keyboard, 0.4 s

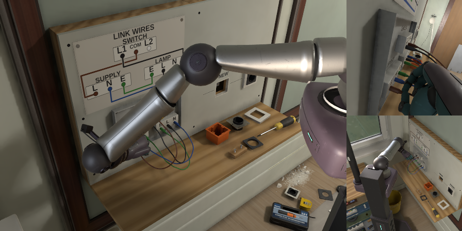R -122 684 786, -2 84 54, 75 -34 57, 0, tips 16 41 105, 20 51 107, 6 44 65, -10 42 58, -22 41 52. Base. Camera 802, 0 57 82, 100 0 0

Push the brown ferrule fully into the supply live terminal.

> z5 thumb 0 -10 2 index -2 9 3 middle 0 0 4 ring 0 -2 6 little 0 -2 6
